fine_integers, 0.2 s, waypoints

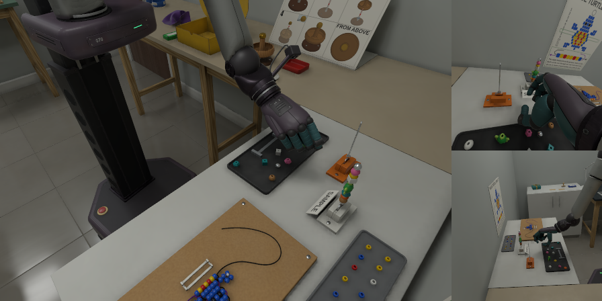R 704 94 79, 46 23 -85, 79 -55 28, 14, tips 17 26 106, 18 65 108, 6 43 74, -10 40 66, -21 39 59. Camera 842 -355 477, -48 55 -68, 78 63 -4
70411,9400,7945,26101,14761,8383,1359,1705,2558,10570,1752,6501,10753,629,4333,7424,-985,4042,6583,-2124,3882,5888

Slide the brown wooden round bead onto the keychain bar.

69704,8214,7596,24449,17884,7265,1123,1705,2858,10570,1752,6301,10653,629,4333,7324,-997,4013,6555,-2124,3982,5888
